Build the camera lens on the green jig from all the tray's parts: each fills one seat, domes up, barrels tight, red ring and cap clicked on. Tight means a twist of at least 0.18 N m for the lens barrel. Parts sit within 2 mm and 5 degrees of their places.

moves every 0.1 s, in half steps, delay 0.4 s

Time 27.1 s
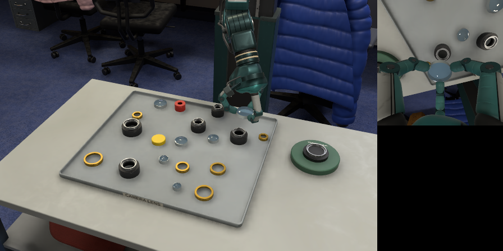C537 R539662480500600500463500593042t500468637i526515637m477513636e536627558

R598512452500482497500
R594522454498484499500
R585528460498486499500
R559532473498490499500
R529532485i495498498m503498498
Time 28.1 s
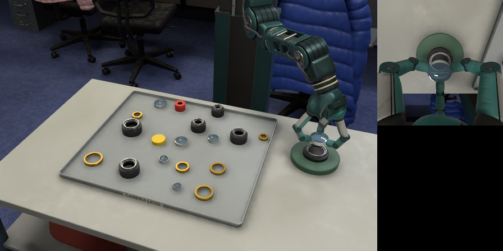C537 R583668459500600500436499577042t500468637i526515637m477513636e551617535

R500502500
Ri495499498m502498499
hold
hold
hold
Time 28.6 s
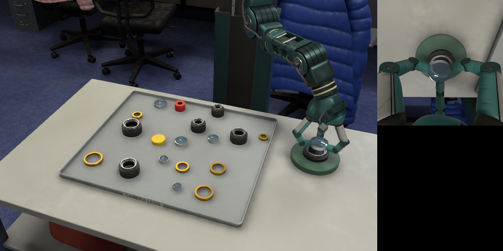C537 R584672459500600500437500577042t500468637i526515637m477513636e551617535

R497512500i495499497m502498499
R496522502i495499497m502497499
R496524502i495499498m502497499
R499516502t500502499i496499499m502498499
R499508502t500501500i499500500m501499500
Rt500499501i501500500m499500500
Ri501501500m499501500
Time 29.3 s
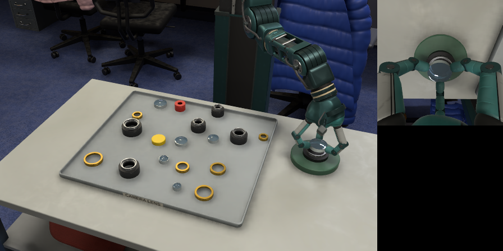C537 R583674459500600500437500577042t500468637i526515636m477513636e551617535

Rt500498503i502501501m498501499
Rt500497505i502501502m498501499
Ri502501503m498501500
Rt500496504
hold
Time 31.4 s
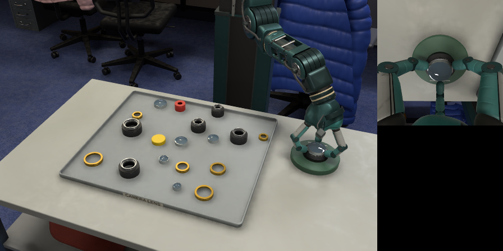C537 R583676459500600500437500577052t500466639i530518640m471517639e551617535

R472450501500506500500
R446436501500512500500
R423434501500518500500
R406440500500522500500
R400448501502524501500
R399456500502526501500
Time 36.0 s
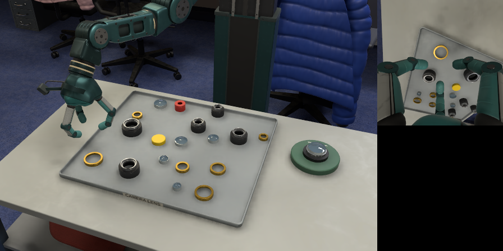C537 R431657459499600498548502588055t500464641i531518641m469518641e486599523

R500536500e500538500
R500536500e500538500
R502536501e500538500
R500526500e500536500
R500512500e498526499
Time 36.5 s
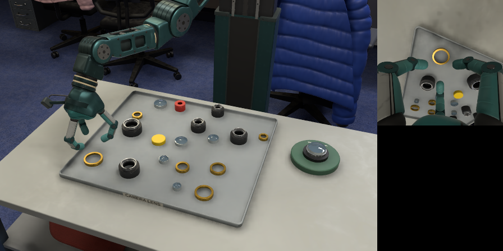C537 R431667459499600498548502588055t500464641i531518641m469518641e486609523

hold
hold
hold
hold
R502522501
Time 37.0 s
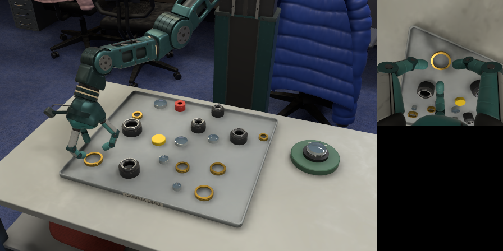C537 R431673459499600498548502588055t500464641i531518641m469518641e486618523

R500544503
R500552503
R500544500
R500534500500500500500
R500526500
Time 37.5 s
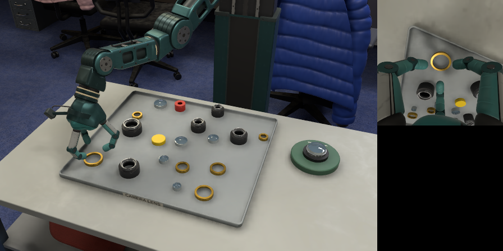C537 R432676459499600498548502588055t500464641i531518641m469518641e486618524

R500516500
Rt500502497i497498496m502499496
Rt500506495i495497496m504497496
Ri499499500m505497497
Rt500499502m501499500
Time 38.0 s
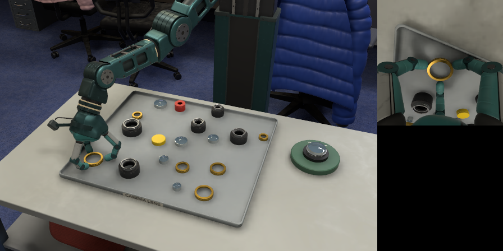C537 R431684459499600498548502587054t500464641i531518640m469518640e485616523

Rt500505500i490495496m509495496
Rt500514495i481489490m518490490
Rt500521490i475486483m524486484
Rm522487486
hold
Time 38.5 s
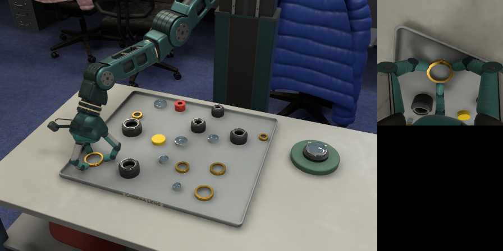C537 R431684459499600498548503587049t500466639i529517638m472516637e485616523

Rt500519491
hold
hold
R502502504
R502490504e502488501
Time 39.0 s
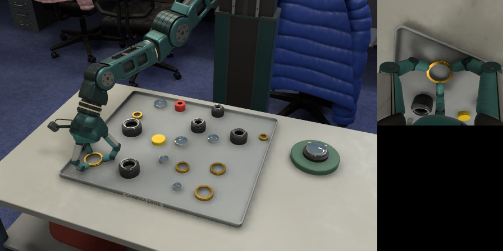C537 R431685459499600498548503587046t500468638i527516637m474515636e485616523

R502472501e500468500
R500450500e500458500
R502444501e502460501
R502448501e502458501
R500452500e500456500
R500456500e500456500
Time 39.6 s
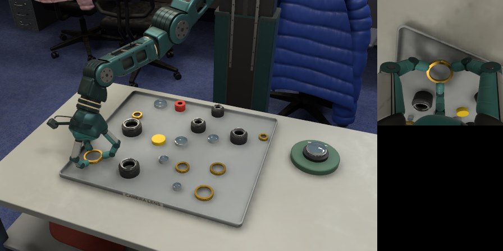C537 R431681459499600498548502587046t500468638i527516637m474515636e485613523

R500466500e498452499
Re498464496
hold
hold
hold
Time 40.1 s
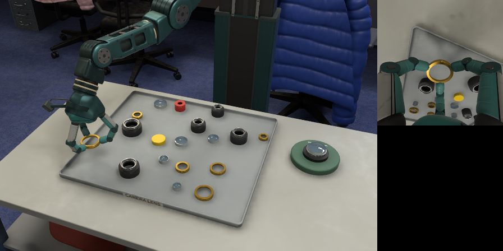C537 R431669459499600498548502588046t500468638i527516637m474515636e485602523

hold
R514474498500498500500i477485484m521487487
R531450499500494500500i477485484
R563442501500488500500i477485484
R587450502500482500500i477485484
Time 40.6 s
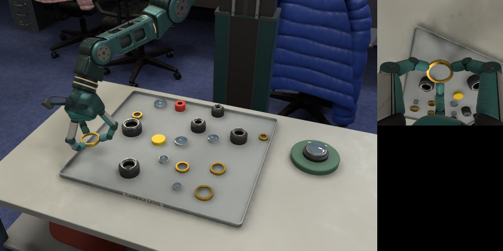C537 R431667459499600498548502588046t500468638i527516637m474515636e485598523

R606462501500478500500i477485484
R610472499501478498500i477485484
R612480499501476498500i477485484
R611484498501474498500i477485484
R612488499501472498500i477485484
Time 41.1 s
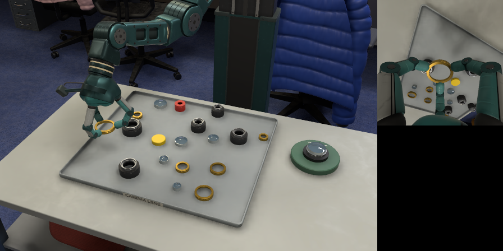C537 R445656459499600497539503592046t500468638i527516637m474515636e493610526

R612490499501472498500i477485484
R612494499501472498500t500519490i477485484
R612496499501472498500i477485484
R612498499501470498500i477485484
R612500499501470498500i477485484
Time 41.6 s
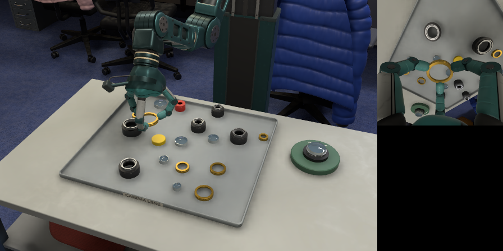C537 R474651459499600497518503598046t500468638i527516637m474515636e507621529

R612502499501470498500i477484484
R611502498501468498500i477484484
R611504498501468498500i477484484
R611506498500468500500i477484484
R611508501500466500500i477484484
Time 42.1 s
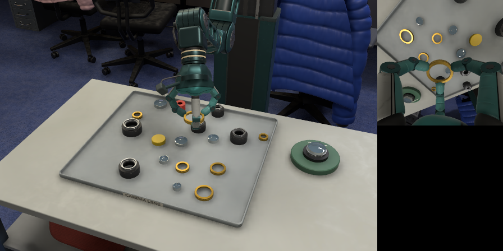C537 R503650459500600497492503600046t500468638i527516637m474515636e519627532

R611508501500466497500i478484484m521487488
R610510499500468497500i478484484
R610514499501468498500i478484484
R610518499500468500500i478484484
R608518498498468499500i478484484
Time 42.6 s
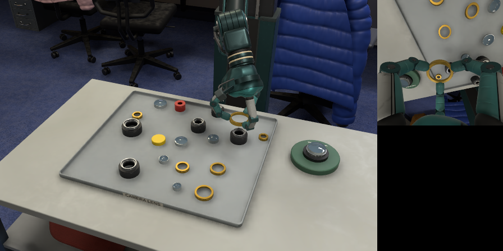C537 R533652459500600498463502593046t500468638i527516637m474515636e531629533

R608522498498470499500i478484484
R605528498500470497500i478484484
R601538500501472498500i478484484
R590544499500476500500i478484484
R561544500498484499500i478484484
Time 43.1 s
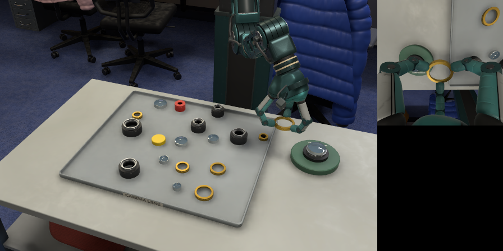C537 R561656459501600498438502578045t500468638i527516637m474515637e541629532

R531540499498490499500i478484484
R509530502i478484484
R500516500t500520490i478484484m521487487
R497508500i478484484m521487487
Ri478484484m521487487
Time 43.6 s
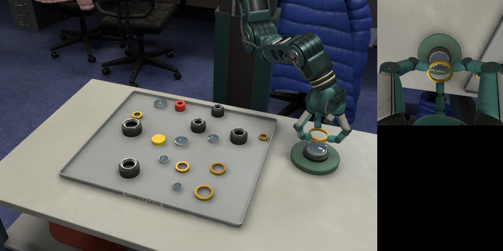C537 R583666459501600499423502564045t500468638i527516637m474515637e550627532

R500504500i478483484m521487487
Ri478483484m521487487
Ri478483484m521487487
Ri478483484m520488487
Ri478483484m520488487
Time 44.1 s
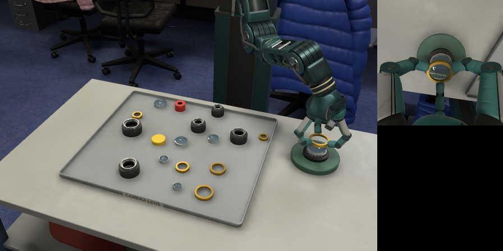C537 R583670459502600498422502563045t500468638i527516637m474515637e550628533

Ri478483484m520488487
R498504499i478483484
R496512499i478483484
R494518498i478483484
R496520499t500520489i478483484m520488488
R500518500i478483484m520488488
R500514500i478483484m520488488
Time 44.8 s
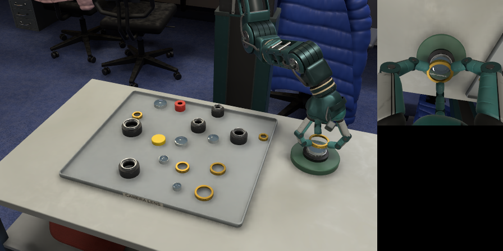C537 R583671459502600498422502563045t500468638i527516637m474515637e550628533

R500510500t500510496i488491494m511493495
Rt500500501i499500500m501500500
Ri501500500m499500500
Rt500499502m499501500
Rt500498503i501501501m499501499
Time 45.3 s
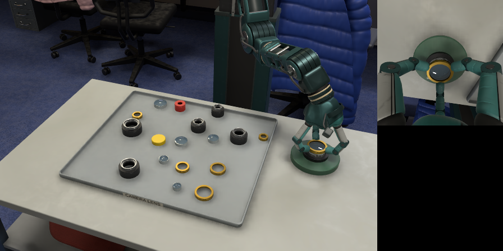C537 R583675459502600498422502563045t500468638i527516637m474515637e550629533

Rt500498503i502501503m498501501
Rt500495506i505503508m494504508
Rt500497504m495503508
Rt500499501i501501503m497502505
Rt500502498
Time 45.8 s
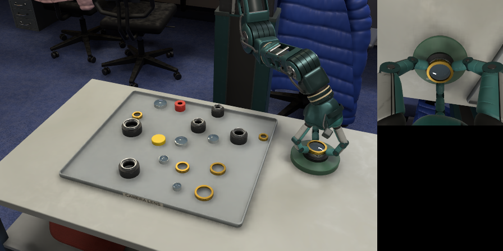C537 R583676459502600498422502563051t500465641i530517638m472516637e549629533

Rt500502497
Rt500500499
Rt500499500
hold
hold
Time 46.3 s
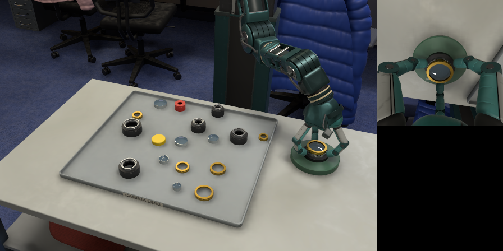C537 R583676459502600498422502563059t500463644i533519644m466519644e549629533

R497472500t500495506i503502505m497502505
R490444503500502500500
R465426509500506500500
R438426518501508498500m500500501
R416438523501510498500
R406452526502514501500
R399466528503516502500
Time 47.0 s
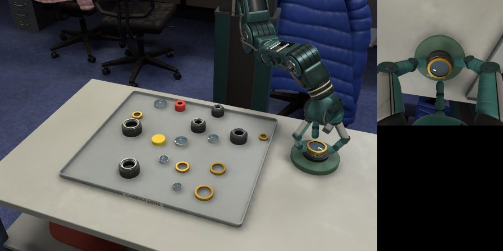C537 R582670459502600498423503563066t500459648i536521648m464521648e549628533

R397474528503518502500
R395482527502518501500
R394486529502520501500
R392490528502520501500
R392494528502522501500
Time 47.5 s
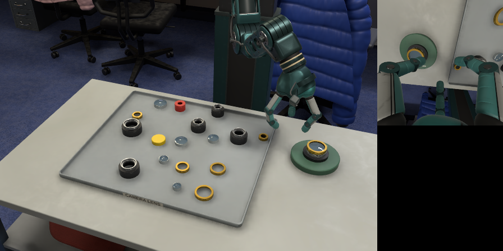C537 R561655464502600498430503571067t500458650i536521649m463521649e541631535

R394498529502522501500
R394500529502522501500
R394504529502524501500
R394506529502524501500
R395508527502524501500
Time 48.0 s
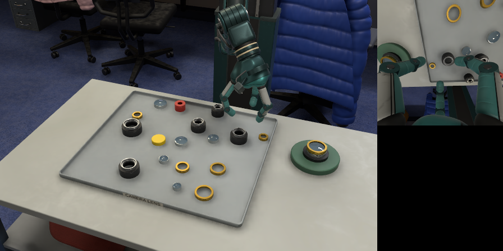C537 R534652471502600498444503583067t500458650i536521649m464521649e531633540

R395510527502524501500
R395512527502522501500
R395514527500522503500
R395518527500522503500
R397520528502522501500
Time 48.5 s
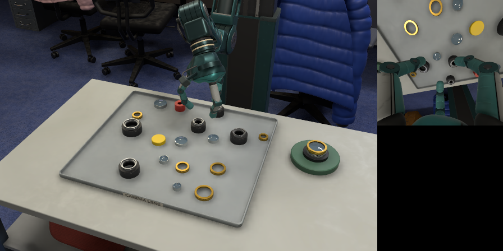C537 R509653478502600499460502592067t500458650i536521649m464521649e521634544

R398524527502520501500
R401530526502518501500
R405538525500516503500
R414542522500514503500
R442542516500510503500
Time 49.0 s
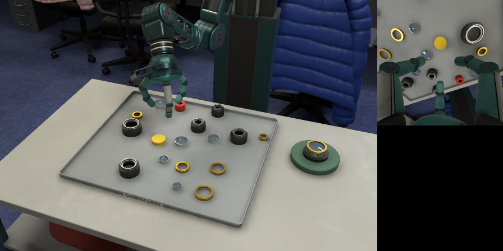C537 R478657485501600499482501598067t500458650i536521649m464521649e511632547

R470538509
R490528503500502500500
R497516500
R501508498
R502506501
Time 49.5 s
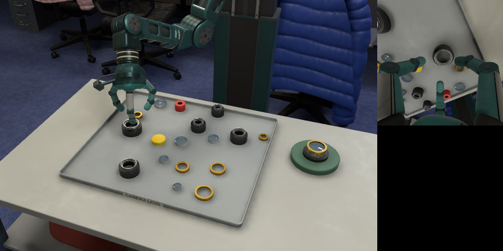C537 R456667491501600500495500600067t500458650i536521649m464521649e503630549

hold
R500500500
hold
hold
R500522500
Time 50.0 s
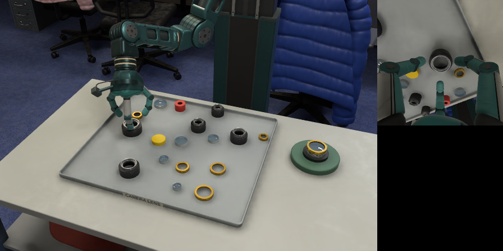C537 R454671492501600500496500600067t500458650i536521649m464521649e503630550

R502542501t500503496i497498496m503498496
R502550501t500505493i495497493m505497493
R500542500
R500528500t500504494i498499496m503498493
Rt500502500i501501502m502499496
Rt500502503i495497499m504498500
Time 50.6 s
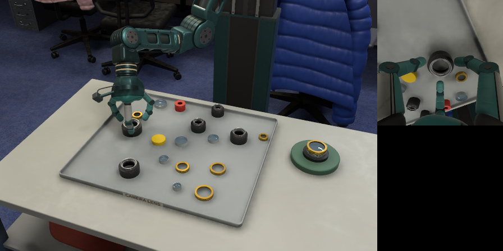C537 R455677492501600500496500600063t500460647i534520647m466520647e503631550

Rt500506502i489494497m508495500
Rt500510499i486492494m512493498
Rt500510497
R503496500
R515476497500490500500
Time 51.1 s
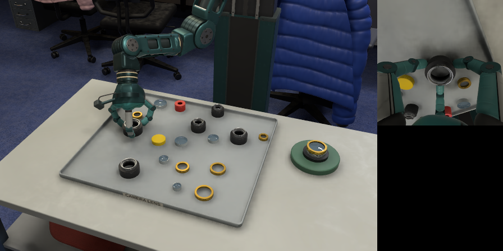C537 R454682492501600500496500600056t500463645i532518643m469518641e504631551

R533452490499478502500t500510496m511493496
R559440483499460502500
R586442478500444500500
R602450473501434498500
R606458471501432498500
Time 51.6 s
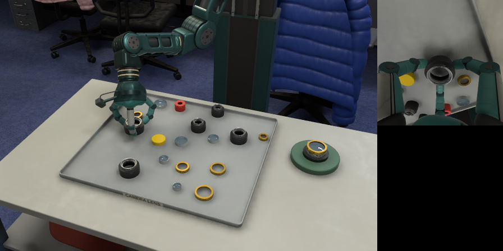C537 R456678491501600500492500600054t500464645i530518643m470517642e505631551

R607466470501432498500
R607470470501436498500
R610474469501446498500
R610476469501460498500
R610480469501470498500
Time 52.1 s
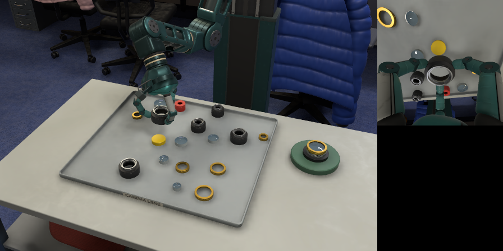C537 R480665485500600500443500582054t500464645i530518643m470517642e509632547

R613482469501474498500t500511496m510493497
R613484469500474497500i489493496m510493497
R612486471500470497500m510493497
R612490471498464499500m511492496
R612492471500462500500m511492496
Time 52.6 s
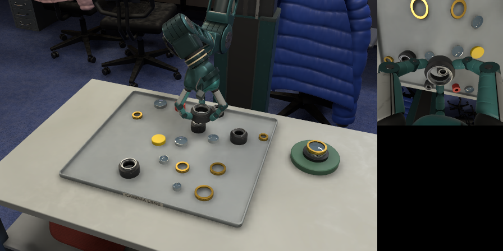C537 R508659478499600501415499553054t500464645i530518643m470517642e518631541

R612492471501458498500m510492496
R612494471501456498500m510492496
R610498469498456499500m510492496
R610502469498456499500m510492496
R610506469500452497500t500511495m510492496
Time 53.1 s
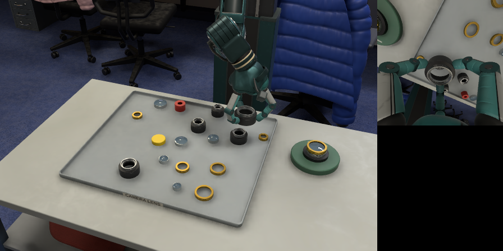C537 R538656470499600501403499526054t500464645i531518643m470517643e529629533

R609510471500446497500m510492496
R598516475498442499500m510492496
R583524478498440499500m510492496
R558532484498448499500m510492496
R533534490500460500500m510492496
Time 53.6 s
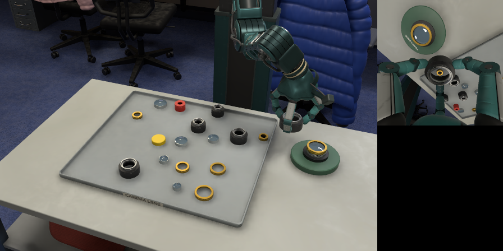C537 R567657463500600501401500483054t500464645i531518643m470517643e541622522

R515528497500478500500m510492496
R504518498m510492496
R499510502m510492496
R497506500m510492496
R500502500m510492496
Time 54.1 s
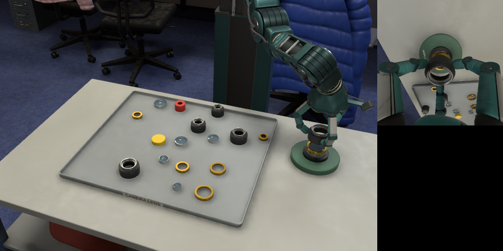C537 R583664459499600501418499442054t500464645i531518643m470517643e553610512

Rm510492496
Rm510492496
Rm509492496
R499502502m510491496
R497512500t500512495m510491496
R494524498502500501500m510491496
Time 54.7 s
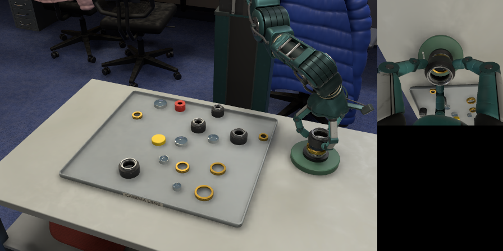C537 R583667458499600500419499442054t500464645i531518643m470517643e553609512

R496528499m510491496
R497526500m510491496
R500522500m510491496
R500516500500506500500m510491496
R500508500500544500500m510491496
R499504502498586499500m510491496
